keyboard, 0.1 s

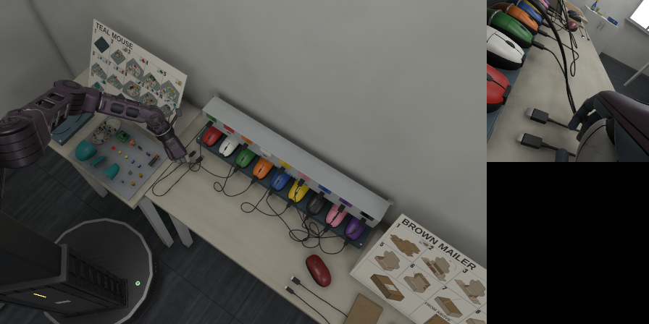R -185 1264 631, 16 98 9, 51 0 -86, 15, tips 14 20 91, 14 59 92, 6 36 62, -8 33 55, -18 32 50. Base. Camera 1293, 2 90 43, 100 -2 0

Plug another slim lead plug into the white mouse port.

> f1
